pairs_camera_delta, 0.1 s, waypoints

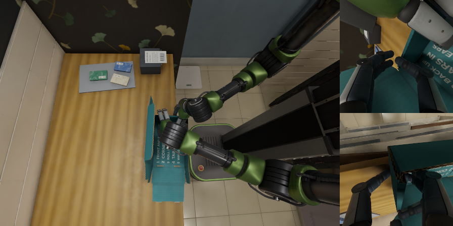R 24 39 832, -37 50 78, 7 86 -51, 26, tips 0 -21 144, 12 21 146, -12 22 146. L -36 11 767, -24 -54 81, 9 82 57, 2, tips 0 6 142, 12 -14 146, -12 -13 146. Base. Camera 1675, 7 -33 -94

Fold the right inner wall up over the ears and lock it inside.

R: position x=-1 y=-1 z=+2 rotation rx=-0.8 ry=+0.2 rz=-0.4 grip=-26 thumb thumb_x=+0 thumb_y=+17 thumb_z=-7 index index_x=+0 index_y=-13 index_z=-5 middle middle_x=+0 middle_y=-14 middle_z=-5 | L: position x=+0 y=+9 z=+14 rotation rx=-0.9 ry=+0.6 rz=-0.6 grip=+43 thumb thumb_x=+0 thumb_y=+42 thumb_z=+8 index index_x=+0 index_y=+0 index_z=+0 middle middle_x=+0 middle_y=+0 middle_z=+0 | base forward=+0 left=-1 turn_left=+0.0
